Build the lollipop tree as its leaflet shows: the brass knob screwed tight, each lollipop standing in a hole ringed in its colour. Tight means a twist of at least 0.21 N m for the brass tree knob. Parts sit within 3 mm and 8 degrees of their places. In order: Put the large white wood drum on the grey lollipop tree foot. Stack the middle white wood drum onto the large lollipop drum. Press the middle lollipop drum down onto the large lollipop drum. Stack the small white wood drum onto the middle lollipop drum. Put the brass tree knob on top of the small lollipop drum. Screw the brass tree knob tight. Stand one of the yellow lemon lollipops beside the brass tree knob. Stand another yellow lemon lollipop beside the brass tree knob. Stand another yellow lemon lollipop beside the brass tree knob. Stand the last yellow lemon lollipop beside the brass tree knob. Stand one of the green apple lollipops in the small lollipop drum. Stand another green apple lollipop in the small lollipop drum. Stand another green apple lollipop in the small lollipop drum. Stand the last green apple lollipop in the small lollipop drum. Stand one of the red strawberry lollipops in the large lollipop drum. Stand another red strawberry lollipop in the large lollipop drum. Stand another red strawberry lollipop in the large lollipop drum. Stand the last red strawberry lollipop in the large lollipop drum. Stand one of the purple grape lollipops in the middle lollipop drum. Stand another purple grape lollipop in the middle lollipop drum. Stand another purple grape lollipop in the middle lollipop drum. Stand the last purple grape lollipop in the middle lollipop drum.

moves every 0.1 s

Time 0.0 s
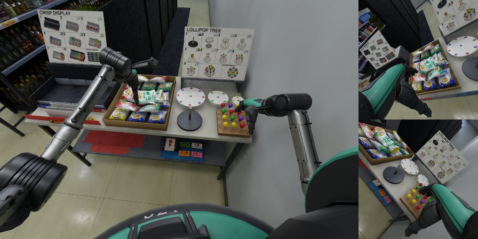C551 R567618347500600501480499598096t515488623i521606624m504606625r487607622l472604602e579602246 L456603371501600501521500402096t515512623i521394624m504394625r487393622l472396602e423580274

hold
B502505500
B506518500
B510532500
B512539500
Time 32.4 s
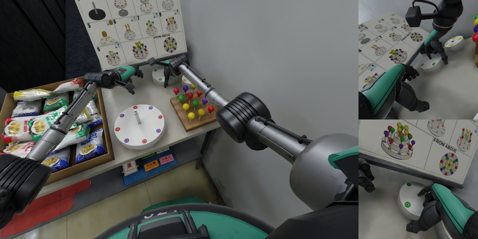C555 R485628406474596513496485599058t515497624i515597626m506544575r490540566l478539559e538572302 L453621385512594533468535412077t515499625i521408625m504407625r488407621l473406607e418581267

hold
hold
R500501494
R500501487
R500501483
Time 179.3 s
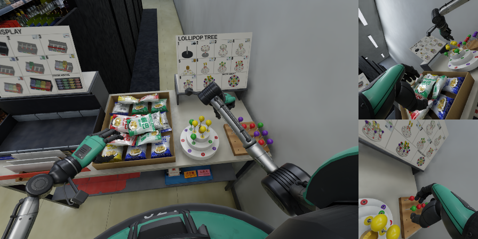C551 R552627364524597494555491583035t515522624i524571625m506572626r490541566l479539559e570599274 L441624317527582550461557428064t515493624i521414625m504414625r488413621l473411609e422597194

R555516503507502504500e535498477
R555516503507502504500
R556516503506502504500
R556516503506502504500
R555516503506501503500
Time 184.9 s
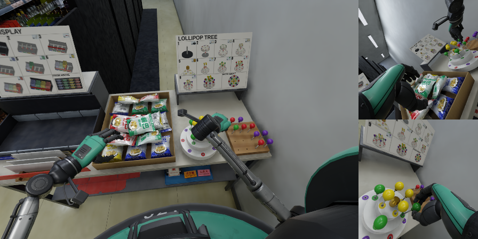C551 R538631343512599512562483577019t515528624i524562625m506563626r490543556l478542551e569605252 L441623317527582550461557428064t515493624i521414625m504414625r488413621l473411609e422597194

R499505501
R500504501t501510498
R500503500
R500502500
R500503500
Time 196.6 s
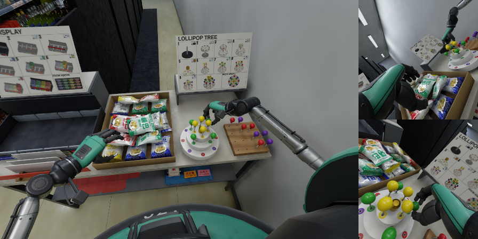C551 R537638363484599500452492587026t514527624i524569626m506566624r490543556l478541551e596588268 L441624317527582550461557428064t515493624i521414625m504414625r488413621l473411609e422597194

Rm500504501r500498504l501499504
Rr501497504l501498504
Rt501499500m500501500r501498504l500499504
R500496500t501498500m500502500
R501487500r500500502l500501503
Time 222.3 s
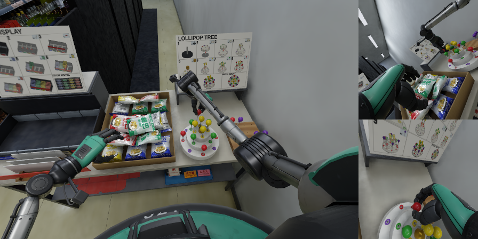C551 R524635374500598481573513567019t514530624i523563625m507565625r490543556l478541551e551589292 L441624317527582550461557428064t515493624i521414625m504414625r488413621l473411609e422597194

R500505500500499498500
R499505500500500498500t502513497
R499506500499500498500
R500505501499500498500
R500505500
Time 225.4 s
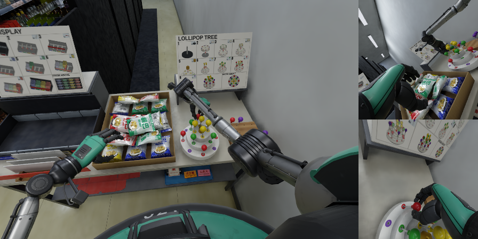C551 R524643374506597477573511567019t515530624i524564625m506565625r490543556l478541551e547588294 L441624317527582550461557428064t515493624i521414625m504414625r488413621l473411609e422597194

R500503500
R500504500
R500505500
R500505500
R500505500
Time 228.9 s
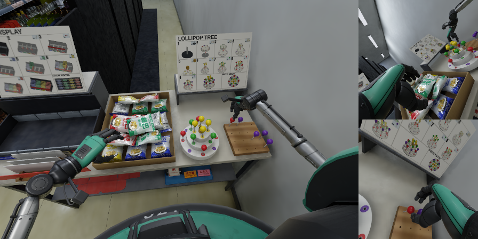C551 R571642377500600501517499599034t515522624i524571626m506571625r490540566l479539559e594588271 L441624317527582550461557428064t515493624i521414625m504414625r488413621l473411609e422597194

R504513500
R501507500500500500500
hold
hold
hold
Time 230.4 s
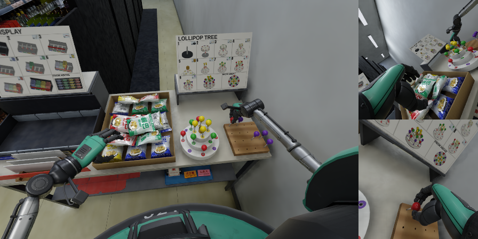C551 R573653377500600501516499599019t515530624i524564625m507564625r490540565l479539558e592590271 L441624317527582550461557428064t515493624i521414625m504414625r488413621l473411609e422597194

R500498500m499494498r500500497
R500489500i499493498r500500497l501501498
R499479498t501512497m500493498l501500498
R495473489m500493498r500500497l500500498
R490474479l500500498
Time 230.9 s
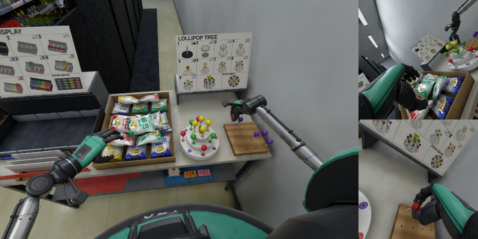C551 R572646375500600501516499599018t515530624i524563625m506563625r490540560l479539554e594589269 L441624317527582550461557428064t515493624i521414625m504414625r488413621l473411609e422597194

R480481469r500501497l500500498
R471488463
R466492462r500501498l500501498
R467493466
R474495475
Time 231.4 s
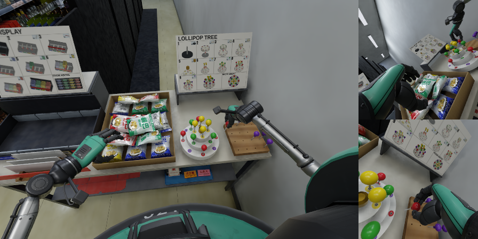C551 R558639358501600501516499599018t515530624i524563625m506563625r490541557l479540552e597591259 L441624317527582550461557428064t515493624i521414625m504414625r488413621l473411609e422597194

R483498484r499501499l500501499
R492501492
hold
Rr500502499l500501500
hold
hold
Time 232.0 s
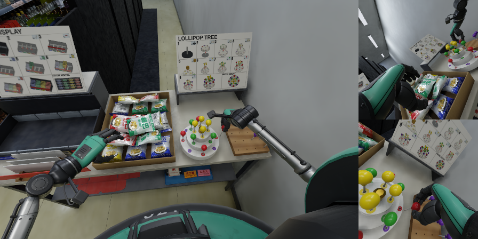C551 R553639353500600501516499599018t515530624i524563625m506563625r490543556l478542551e596592256 L441624317527582550461557428064t515493624i521414625m504414625r488413621l473411609e422597194

R498500500
R496501501500500499500
R495502501500500498500
R494501501500500498500
R494501501500500498500
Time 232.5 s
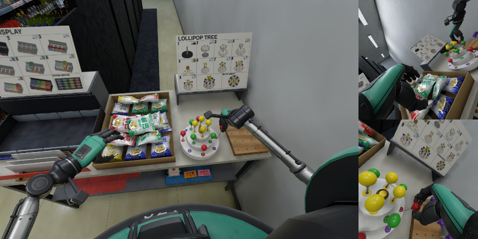C551 R551639354503600501516499599018t515530624i524563625m506563625r490543556l478542551e594593257 L441624317527582550461557428064t515493624i521414625m504414625r488413621l473411609e422597194

R494501501499500498500
R494501501
R494502501500500498500
R495503501
R496503501500500499500e499500504
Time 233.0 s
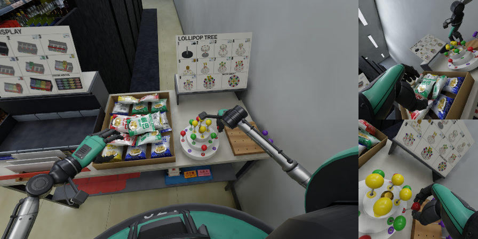C551 R548640354506600500516499599018t515530624i524563625m506563625r490543556l478542551e591595259 L441624317527582550461557428064t515493624i521414625m504414625r488413621l473411609e422597194

R498503500
hold
R500503500t500513496
R500503500
R500503500
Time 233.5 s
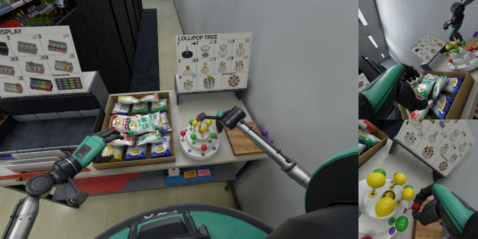C551 R548642354506600500516499599018t514530624i524563625m506563625r490543556l478542551e591594260 L441623317527582550461557428064t515493624i521414625m504414625r488413621l473411609e422597194

R500502500
R500503500
R500505499
R500506499
R500506500
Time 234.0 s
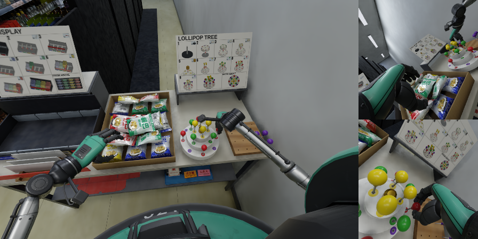C551 R548644354506600500516499599018t514530624i524563625m506564625r490543556l478542551e591595260 L441623317527582550461557428064t515493624i521414625m504414625r488413621l473411609e422597194

R500505500
R500505500t501508498i499496499m500496498
R500504500t500502500i500499500m500499500
R500502500t500499500i500501500m500501500
Rt500499500i500501500m500501500
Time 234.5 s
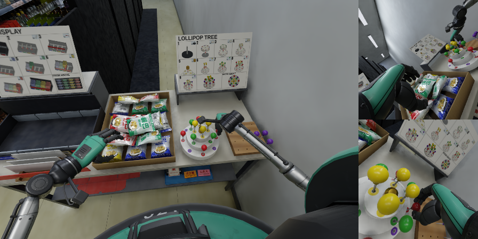C551 R548646354506600500516499599021t514528624i524564625m506565625r490543556l478542551e590595259 L441623317527582550461557428064t515493624i521414625m504414625r488413621l473411609e422597194

Rt500498500i500502500m500502500
Rt500498500i500503500m500503500
Rt500495500i500505500m500506500r500499502l500499501
Rr500496504l501497503
Rt501497500i500503500m500503500r500499505l500499504
Rr500499503l501499503
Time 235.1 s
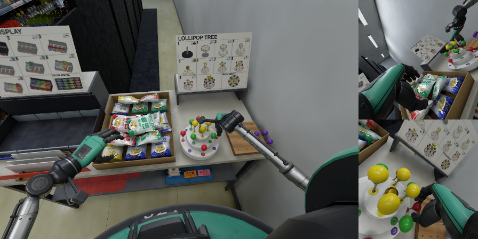C551 R548646354506600500516499599032t514523624i524570625m506571625r490540559l478540553e590595259 L441623317527582550461557428064t515493624i521414625m504414625r488413621l473411609e422597194

Ri500501500r500501505l501499505
hold
Rl500500504
R501498500t500499500i500501500m500501500r500500502l500500502
R504492500499501499500
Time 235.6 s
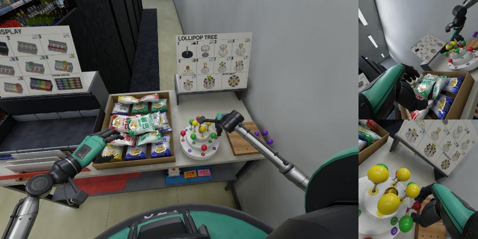C551 R548646354506600500516499599033t515523624i524571625m506571625r490541565l478539559e591595259 L441624317527582550461557428064t515493624i521414625m504414625r488413621l473411609e422597194

R513489501497501498500i500501500r500499501
R528492502493502496500r500499501
R543499502488503494500
R550502503486504493500
R553503504486504493500
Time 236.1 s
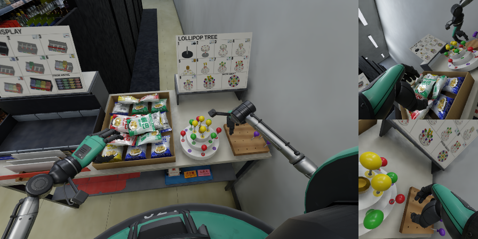C551 R565644354513598484521512597034t515522624i524572625m506572625r490540566l479539560e595591263 L441623317527582550461557428064t515493624i521414625m504414625r488413621l473411609e422597194

R554503503486505493500
R553502503486505492500
R550502503487504493500
R544502502488503494500
R532503501491502495500
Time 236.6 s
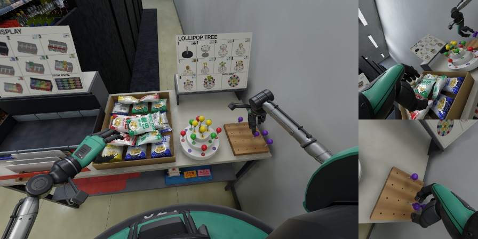C551 R592645355522589460531532589034t515522624i524572625m506572625r490540566l479539560e598585271 L441623317527582550461557428064t515493624i521414625m504414625r488413621l473411609e422597194

R520503501495502496500
R510502501498501498500
hold
hold
R500508500
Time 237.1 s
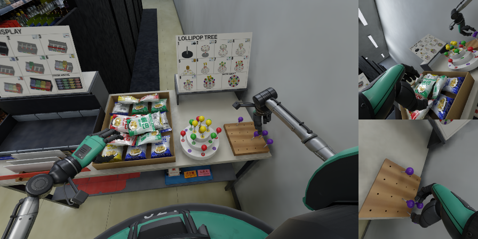C551 R597646355524586455534536587034t515522624i524572625m506572625r490540566l479539560e598585273 L441624317527582550461557428064t515493624i521414625m504414625r488413621l473411609e422597194

R501515501
R501516501
R500512501t500502500i500498500m500497500
R500507500t500508500i500492500m500491500
R500503500t500511500i500488500m500488500
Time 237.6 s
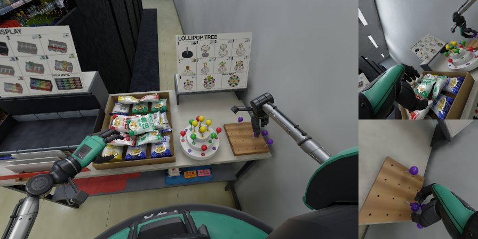C551 R598652355524586455534536587029t515525624i524569625m506569626r490540566l479539560e596586274 L441624317527582550461557428064t515493624i521414625m504414625r488413621l473411609e422597194

R500501500t500502500i500499500m500499500
Rt501506498i499498499m500498498r500500499l500500499
Rt502512496i499497498m500497497r500500497l501500497
Rt502513496i499494498m500494497
R500498500i499493498r500500497l501501497
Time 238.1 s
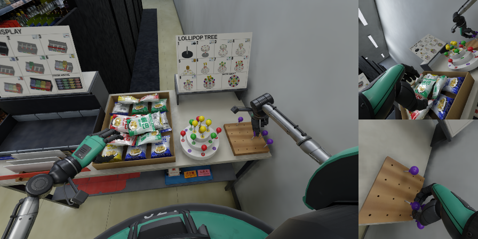C551 R598653355524586455534536587019t515530623i524566625m506564624r490540564l479539557e596586274 L441624317527582550461557428064t515493624i521414625m504414625r488413621l473411609e422597194

R500489499t501511497r500500497l501501497
R500477500
R500463500r500500497l500500498e513488500
R498454499
R492453496m499495499r500501497l500500498
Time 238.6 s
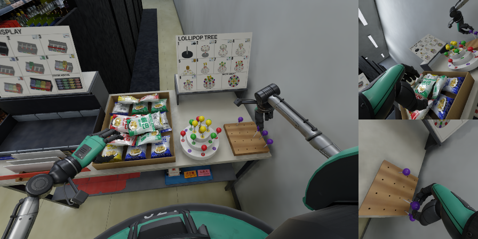C551 R597639355525586456534535587019t515530623i524565625m507564624r490540560l479540554e600582273 L441624317527582550461557428064t515493624i521414625m504414625r488413621l473411609e422597194

R484459493499499500500
R480473491499493500500
R480485491499487500500t500511497i499493498r499501498l500501499
R477494489499483500500
R474496487499481500500
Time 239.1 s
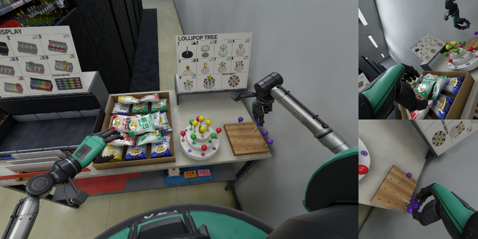C551 R588626351532586460519535592019t514530623i523565625m506563625r490542557l479541552e604580271 L441624317527582550461557428064t515493624i521414625m504414625r488413621l473411609e422597194

R470497485500481500500
R466497484500481501500r500502499l500501499
R465496483499481501500
R465496483499481500500
R465497482500481500500
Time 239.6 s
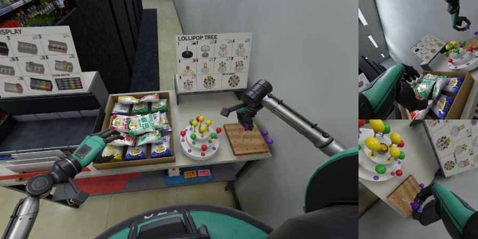C551 R571624343544586473486536592019t514530623i523565625m506563625r490543556l478542551e606580267 L441624317527582550461557428064t515493624i521414625m504414625r488413621l473411609e422597194

R465497483500481501500
R465496483499481501500
R466497483499481500500
R470497485500482500500
R474498488500482501500
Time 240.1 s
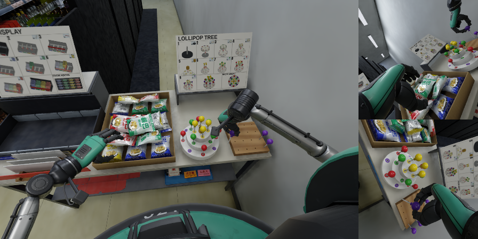C551 R553623335551586490456536582019t514530623i523565625m506563625r490543556l478542551e605581267 L441624317527582550461557428064t515493624i521414625m504414625r488413621l473411609e422597194

R477498490500481501500
R476497492499481500500
R468497493499482500500
R459496495500483500500
R454496498500483501500
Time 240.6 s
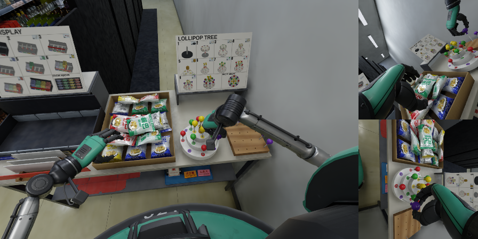C551 R537621331552585507431536563019t514530623i523565625m506563625r490543556l478542551e600584271 L441624317527582550461557428064t515493624i521414625m504414625r488413621l473411609e422597194

R453496502500483501500
R459498505500482500500
R467500506500482500500
R473507505500485501500
R476516504500488501500
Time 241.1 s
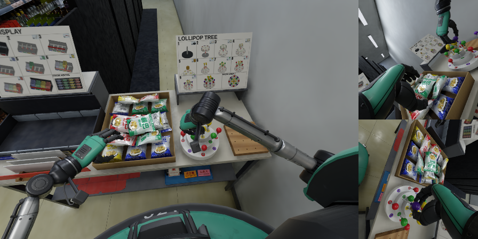C551 R517622334547585522415537539019t514530623i523565625m506563625r490543556l478542551e588588279 L441624317527582550461557428064t515493624i521414625m504414625r488413621l473411609e422597194

R483529502
R491538501
R497536500
R500526500
R501514499
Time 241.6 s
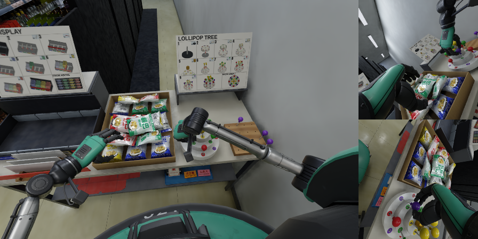C551 R512638335546585524413537534019t514530623i523565625m506563625r490543556l478542551e585591277 L441624317527582550461557428064t515493624i521414625m504414625r488413621l473411609e422597194

R501505500
hold
R500500500
hold
hold
R501501500501500500500
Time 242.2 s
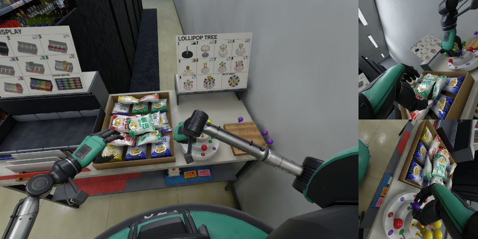C551 R512639335545586525413536534019t514530623i523565625m506563625r490543556l478542551e585592277 L441624317527582550461557428064t515493624i521414625m504414625r488413621l473411609e422597194

R501503500504500501500
R501504499505500501500
R501505499504500500500
R501504500503500500500m500494498
R500503500
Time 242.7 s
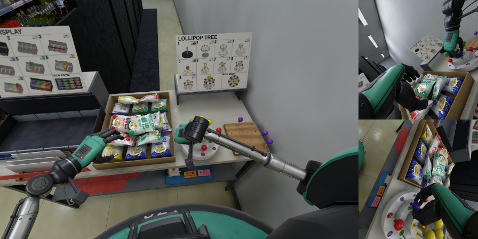C551 R513641335545584530413533537019t514530623i523565625m506563625r490543556l478542551e586592275 L441624317527582550461557428064t515493624i521414625m504414625r488413621l473411609e422597194

R500503500
R500503500
R500503500
R499503499
R500504499
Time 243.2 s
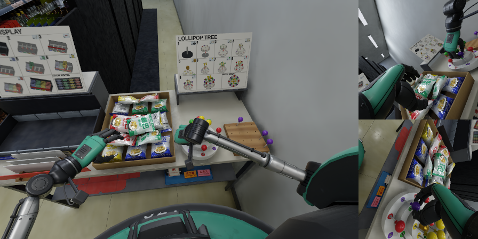C551 R512643335545584530413533537019t514530623i523565625m506563625r490543556l478542551e586592274 L441624317527582550461557428064t515493624i521414625m504414625r488413621l473411609e422597194

R500504500
R500505500
R500505500
R500506500
R500505500t500508499i499495499m500496499
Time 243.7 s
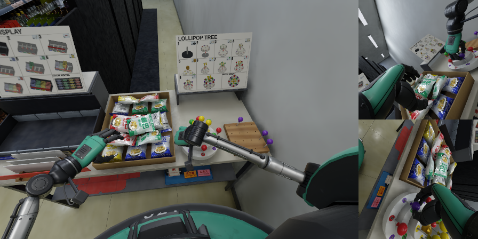C551 R512646335545584530413533537019t514530623i523565625m506563625r490543556l478542551e586593274 L441624317527582550461557428064t515493624i521414625m504414625r488413621l473411609e422597194

R500504500t500502500i500498500m500499500
Rt500499500i500501500m500501500
R500501500i500502500m500502500
Rt500499500i500503500m500502500
Rt500498500i500503500m500503500
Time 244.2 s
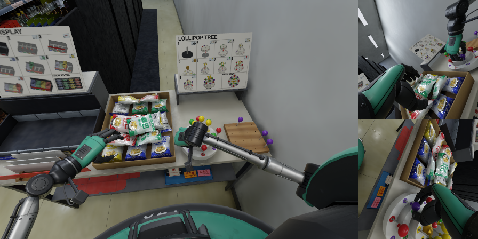C551 R512647335545584530413533537023t514528624i523567625m506565625r490543556l478542551e586593273 L441624317527582550461557428064t515493624i521414625m504414625r488413621l473411609e422597194

Rt500497500m500503500
Rm500503500
Rt501497500i500501500m500504500r500499502l500499501
R501498500i500501500r500498506l501498505
R501489500t501497500i500502500m501503500r500498504l500499504
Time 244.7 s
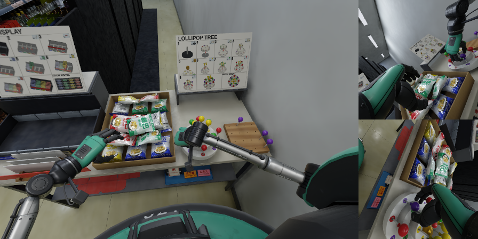C551 R513646335545584530413533537031t515524624i524570625m506570625r490542559l478540554e586593273 L441624317527582550461557428064t515493624i521414625m504414625r488413621l473411609e422597194

R500477501i500502500r500498506l501499506
R499463501r500499505
R500453500r500499505l501499504
R503447502r500500502l500500502
R508448506499501500500r500500501l500500501
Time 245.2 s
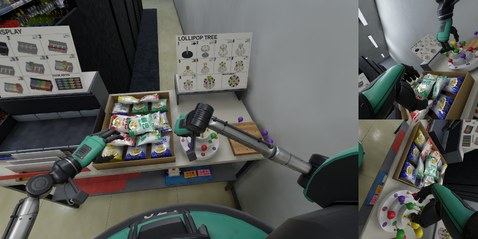C551 R513624336544584531413533537034t515522624i524571625m507572625r490540565l479539559e587590278 L441624317527582550461557428064t515493624i521414625m504414625r488413621l473411609e422597194

R523463515498502502500
R537482523496504505500
R547498528495505507500
R549506530496505507500
R550510530496505506500
